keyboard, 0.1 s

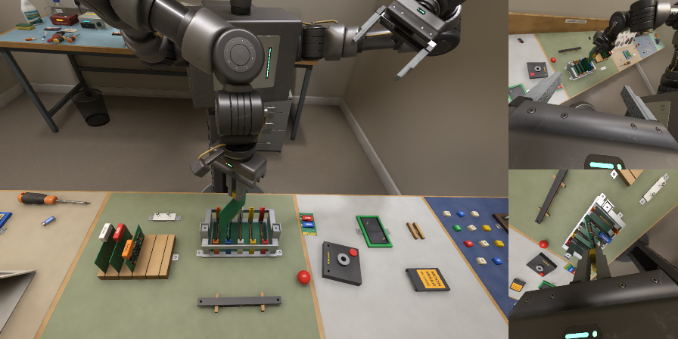R -11 418 339, 0 100 0, -83 0 56, 11. L 278 167 526, -66 58 -47, -72 -33 60, 110. Base. Camera 639, 5 71 70, 100 -7 0

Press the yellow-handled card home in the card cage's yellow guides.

R> d9 w3 q7 x11
